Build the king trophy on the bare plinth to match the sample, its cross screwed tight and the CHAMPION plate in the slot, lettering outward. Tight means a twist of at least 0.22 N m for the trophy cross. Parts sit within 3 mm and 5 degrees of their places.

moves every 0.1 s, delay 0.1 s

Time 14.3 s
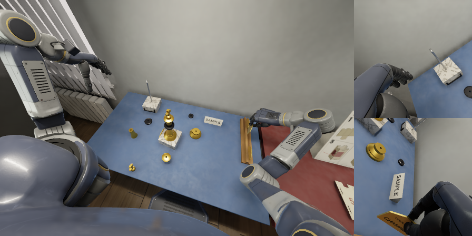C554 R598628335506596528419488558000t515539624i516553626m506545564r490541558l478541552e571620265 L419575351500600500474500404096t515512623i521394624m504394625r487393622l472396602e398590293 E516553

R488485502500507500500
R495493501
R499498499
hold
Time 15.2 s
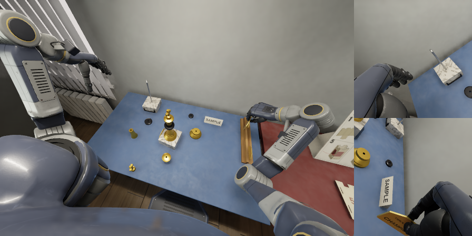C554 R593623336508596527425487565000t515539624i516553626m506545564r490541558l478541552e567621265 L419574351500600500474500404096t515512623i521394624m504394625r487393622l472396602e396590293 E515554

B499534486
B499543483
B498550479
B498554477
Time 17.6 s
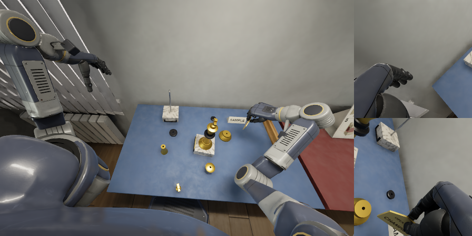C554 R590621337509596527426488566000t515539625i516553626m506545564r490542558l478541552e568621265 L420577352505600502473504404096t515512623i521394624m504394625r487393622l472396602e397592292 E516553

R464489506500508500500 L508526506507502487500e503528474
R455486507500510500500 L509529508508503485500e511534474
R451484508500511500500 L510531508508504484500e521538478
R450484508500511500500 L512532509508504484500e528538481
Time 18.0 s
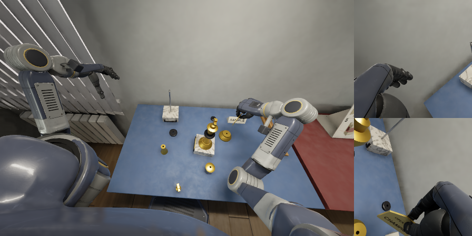C554 R571615340513596525437488577000t515539625i516553626m506545564r490542558l478541552e560623263 L426591357528595513471521407096t515512623i521394624m504394625r487393622l472396602e403607281 E516554

R449487509501511500500 L513532509509504484500e530535482
R448492509501512500500 L512531509509504484500e531531483
R447496508500512501500 L511531508508504484500e533526487
R447500508500512501500 L511532508508505485500
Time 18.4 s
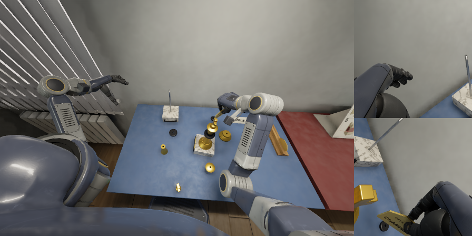C554 R550612344517596523450488586000t515539625i516553626m506545564r490542558l478541552e551624262 L431603361549585521472538412096t515512623i521394624m504394625r487393622l472396602e417620274 E516554

R448507509500512500500 L512533509509505485500
R449512509501512500500 L512532509509505485500
R450516509501512500500 L512532509508506485500
R451521508500512500500 L512532509508507486500
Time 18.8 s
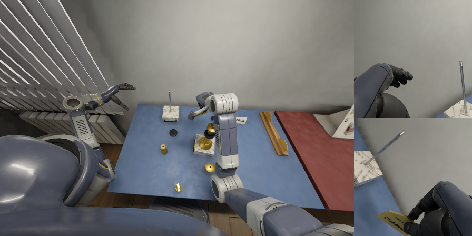C554 R524619349521596519469488594000t515539625i516553626m506545564r490542558l478541552e544624261 L438619366571565526476557421096t515512623i521394624m504394625r487393622l472396602e427626271 E516553

R454525508501512500500 L512533510509506486500
R456528508501512501500 L512532509509506486500
R456529507501511501500 L511526507507506489500
R457530507501511500500 L508518505505504492500
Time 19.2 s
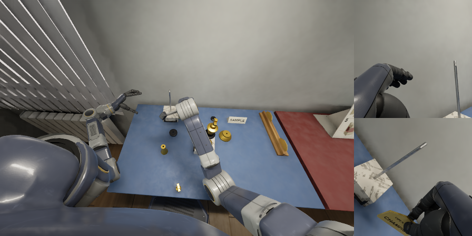C554 R504632352524596515487488598000t515539625i516553626m506545564r490542558l478541552e537622261 L443631371584547525482570431096t515512623i521394624m504394625r487393622l472396602e429626274 E516553

R458530507500511500500 L504509502503502496500
R461529508500510501500
R471525512501508501500 L501499499
R482521516501505501500 L501499499500500500500
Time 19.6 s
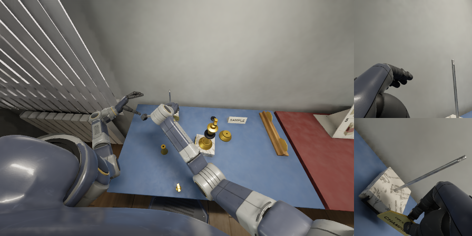C554 R489644357526596512500488599000t515539625i516553626m506545564r490542558l478541552e528615266 L443633371586545525483571432096t515512623i521394624m504394625r487393622l472396602e430625276 E516554

R492515517
R499510515500501501500
R502505509
hold
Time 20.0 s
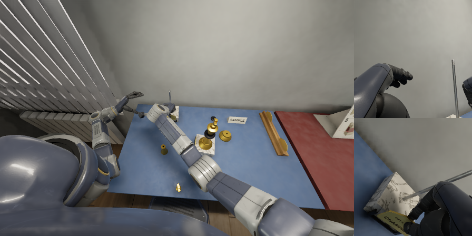C554 R488649363526596511502488599000t515539625i516553626m506545564r490542558l478541552e525611270 L443633371586545525483571432096t515512623i521394624m504394625r487393622l472396602e429625275 E516553

hold
hold
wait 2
L501499498
hold
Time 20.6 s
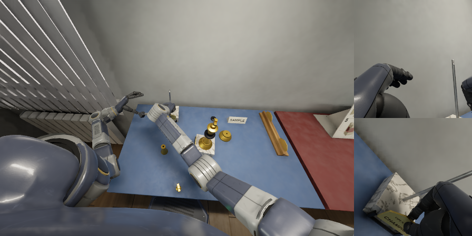C554 R488648363526596511502488599000t515539625i516553626m506545564r490542558l478541552e525611270 L443633371586545525483571432096t515512623i521394624m504394625r487393622l472396602e429625275 E516553

hold
L501498498
hold
L501499499
R500500499502501499500
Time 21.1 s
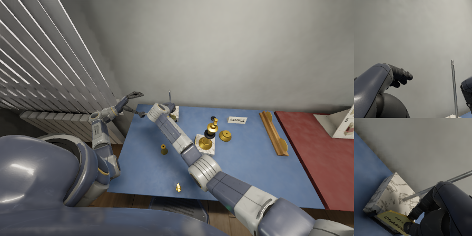C554 R488648363526596511502488599000t515539625i516553626m506545564r490542558l478541552e525611270 L444632371586545525483571432096t515512623i521394624m504394625r487393622l472396602e430626275 E516553

R500501501505502497500
R501501502506503496500
R501501502506503496500
R501502502506502497500
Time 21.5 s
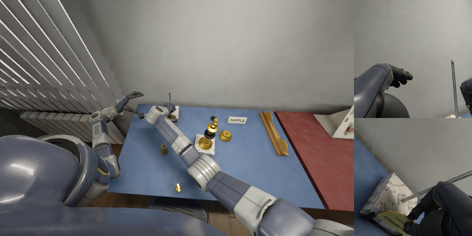C554 R488649364530594517505481598000t515539625i516553626m506545564r490542558l478541552e524610270 L444632371586545525483571432096t515512623i521394624m504394625r487393622l472396602e430625275 E516553

R501503501504501499500
R501503500
R501503499
R501503499500500499500
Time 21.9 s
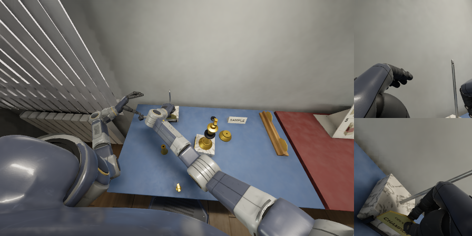C554 R488651365532592520506477597000t515539625i516553626m506545564r490542558l478541552e524610270 L444632371586545525483571432096t515512623i521394624m504394625r487393622l472396602e430625275 E516553

R501503499500500498500t500508497
R499501499
R497501499
R496500499
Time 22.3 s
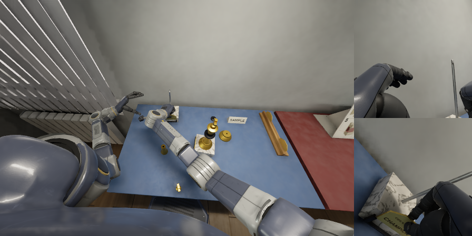C554 R488652365534592520505477597000t515540624i516553626m506545564r490542558l478541552e523609271 L444632371586545525483571432096t515512623i521394624m504394625r487393622l472396602e430625275 E516553

R496499499
R498499498500500502500
R501499498500500504500
R504500499499499506500
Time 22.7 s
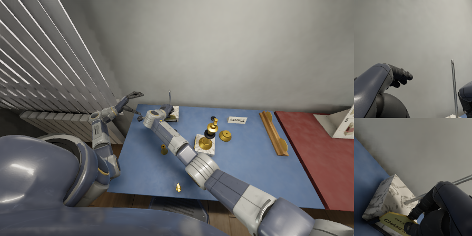C554 R486652365532593520506477597000t514540624i516553626m506545564r490542558l478541552e523609271 L444632371586545525483571432096t515512623i521394624m504394625r487393622l472396602e430625275 E516553

R505501499498499508500
R505501499497500508500
R504501499497500506500t502507498
R503502500496500503500
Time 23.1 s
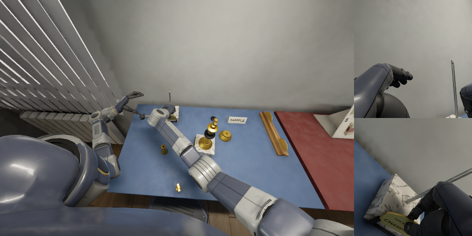C554 R487653365522596517507481598000t514540624i516553626m506545564r490542558l478541552e526612269 L444632371586545525483571432096t515512623i521394624m504394625r487393622l472396602e429625275 E516553

R502505500495500499500
R501504500496500497500
hold
hold
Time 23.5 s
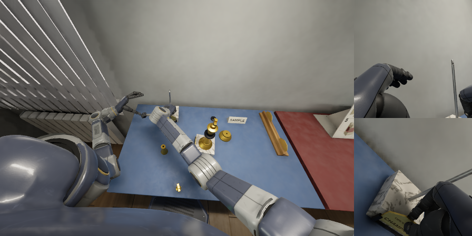C554 R488655365523597511507487599000t515539624i516553626m506545564r490542558l478541552e524609271 L444632371586545525483571432096t515512623i521394624m504394625r487393622l472396602e430625275 E516554

R501499498
hold
hold
hold
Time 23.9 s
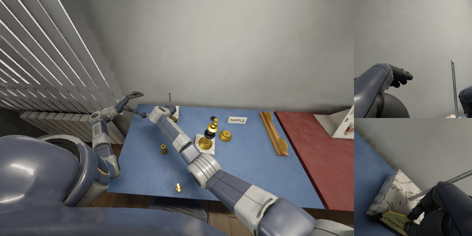C554 R488655365523597511507487599000t515539624i516553626m506545564r490542558l478541552e524610271 L444632371586545525483571432096t515512623i521394624m504394625r487393622l472396602e430626275 E516553

R501498498
hold
hold
R501499499
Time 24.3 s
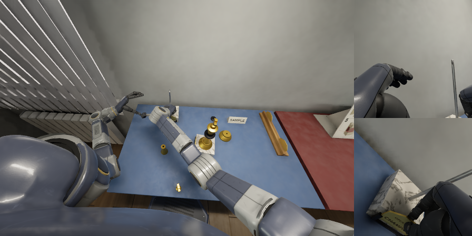C554 R488655365523597511507487599000t515539624i516553626m506545564r490542558l478541552e525610271 L444632371586545525483571432096t515512623i521394624m504394625r487393622l472396602e430626275 E516553

hold
hold
R501502499
R501506498t501506498i501494498
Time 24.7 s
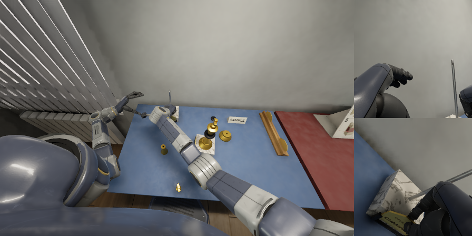C554 R488656365523597511507487599000t515539624i516553626m506545564r490542558l478541552e525610271 L444632371586545525483571432096t515512623i521394624m504394625r487393622l472396602e430625275 E516553

Rt500502499i500498499
R500500499t500499500i500501500
Rt500498500i500502500
Rt500497500i499504500
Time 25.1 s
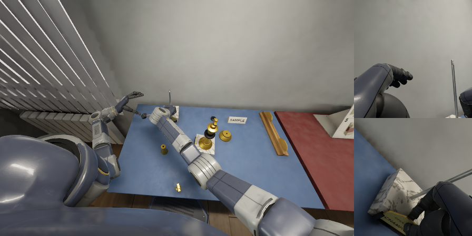C554 R488656365523597511507487599000t515537625i516554626m506545564r490542558l478541552e525610271 L443632371586545525483571432096t515512623i521394624m504394625r487393622l472396602e429626275 E516553

R501499499t500496500i499505500
Rt500495500i499509500m500500502r500498503l500500502
Rt500498500i499506500m500497505r500497504l500500503
Rt501501500i500501500m500498505r500499506l500499504
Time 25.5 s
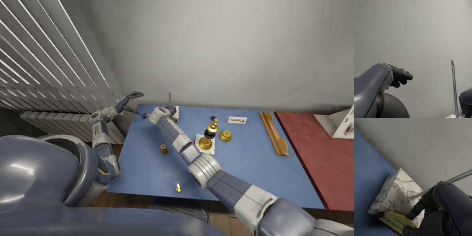C554 R488656365523597511507487599004t515533625i515561625m506544567r490540560l478541554e525610271 L444632371586545525483571432096t515512623i521394624m504394625r487393622l472396602e430625275 E516553

R501493498t501497500i500503500m500500503l501498505
R501485497t500497500i500502500m500500502r500501503
R501478489m500500502r500500502l501499503
R501473476m500500502r500500502
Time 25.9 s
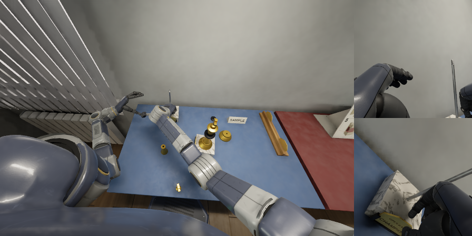C554 R488649362523597511507487599007t515531625i516563626m506543571r490540565l479539559e525611270 L444632371586545525483571432096t515512623i521394624m504394625r487393622l472396602e430625275 E516553

R509468475500501502500t500492500i499508500m500500502l500500501 L501499498
R522463483500504505500t500483500i499517500m500500502
R533461493500506507500t500477500i499523500m500500502
R538461501500506509500t500482500i500517500
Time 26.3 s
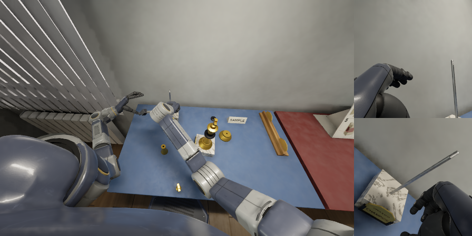C554 R496635356517598511513487598031t515515625i515579626m506543573r490540566l479539560e529616266 L444632371586545525483571432096t515512623i521394624m504394625r487393622l472396602e430626276 E516554

R539461505501507510500m500501501
R539461505501507509500e503496508
R540462504501507509500
R542464503501507510500
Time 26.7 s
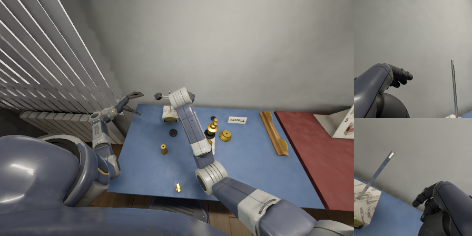C554 R515617359501599512526488596046t515505625i515588626m506544574r490540566l479539560e532615269 L444632371586545525483571432096t515512623i521394624m504394625r487393622l472396602e430626275 E516554

R547471500501508511500
R551479497502509513500
R552492493503510513500
R551506488504510513500
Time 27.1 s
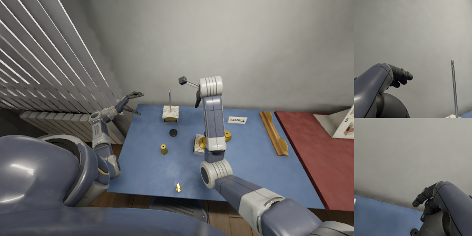C554 R536610358484597516541492591046t515505625i515588626m506544574r490540566l479539560e537616270 L443632371586545525483571432096t515512623i521394624m504394625r487393622l472396602e429626275 E516553

R548519485504509513500
R543528483504509511500
R538534482504508510500
R534538481504508509500
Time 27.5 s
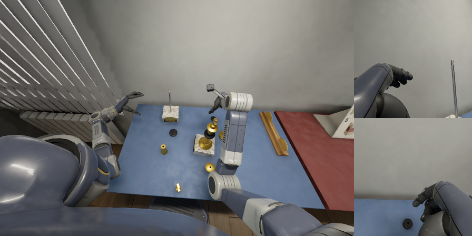C554 R552621352471593524552494585046t515505625i515588626m506544574r490540566l479539560e544625258 L443632371586545525483571432096t515512623i521394624m504394625r487393622l472396602e429626275 E516553

R533540481504508509500
R532541481504507509500
R532541481504507508500
R532541481504507508500
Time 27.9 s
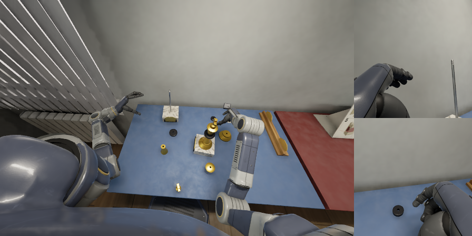C554 R568641344462586534563498577046t515505625i515588626m506544574r490540566l479539560e549631240 L443632371586545525483571432096t515512623i521394624m504394625r487393622l472396602e429625276 E516553

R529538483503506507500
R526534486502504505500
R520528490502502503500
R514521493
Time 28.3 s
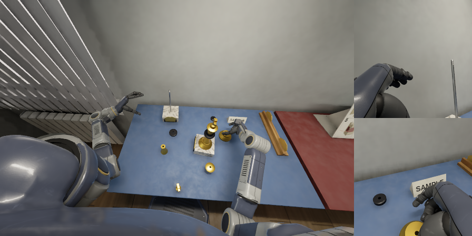C554 R577654339457582539567500574046t515505625i515588626m506544574r490540566l479539560e551633230 L443632371586545525483571432096t515512623i521394624m504394625r487393622l472396602e429625276 E516554

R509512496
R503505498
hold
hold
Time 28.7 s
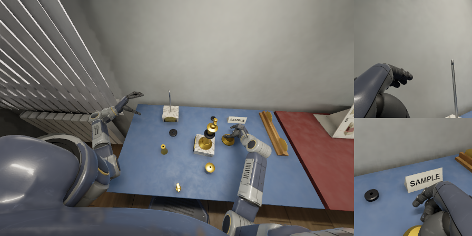C554 R579657339458582539567500574046t515505625i515588626m506544574r490540566l479539560e551633229 L443632371586545525483571432096t515512623i521394624m504394625r487393622l472396602e429625276 E516553

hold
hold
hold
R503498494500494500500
